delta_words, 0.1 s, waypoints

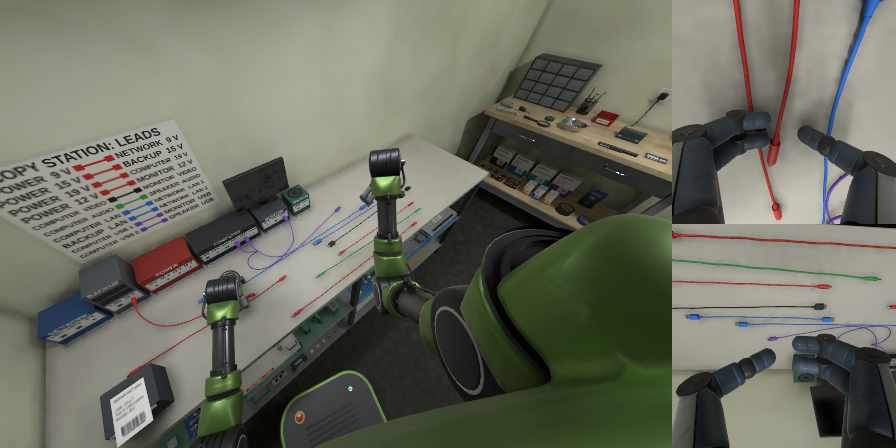R 125 555 581, -22 96 20, -68 0 -73, 16, tips 0 -17 130, 12 16 131, -12 16 131. L -344 809 322, -2 100 4, -46 -4 89, 26, tips 0 22 129, 12 -21 131, -12 -21 131. Base. Head -24 50. Camera 1661, 0 77 64, 100 0 0

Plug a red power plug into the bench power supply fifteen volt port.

R right 0 tipaway 0 close 1t500499501i500500500m500501500 L right 12 down 1 away 1 tipaway 0 close 1t500500500i500500500m500500500 B500500500
